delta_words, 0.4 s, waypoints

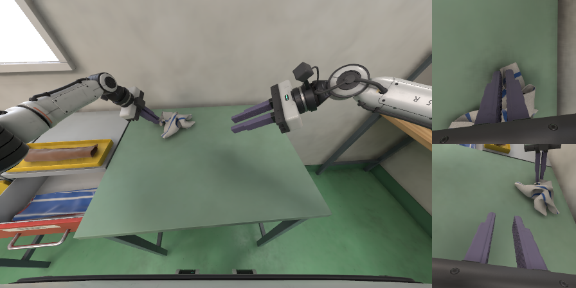R 62 288 341, -80 58 19, 9 -19 98, 29. L -290 443 554, 29 88 38, 3 -41 91, 7. Base. Head 0 48. Camera 1315, 0 74 67, 100 0 0

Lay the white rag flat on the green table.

R right 1 down 1 L down 2 near 4 tipaway 0 close 6 B500500500
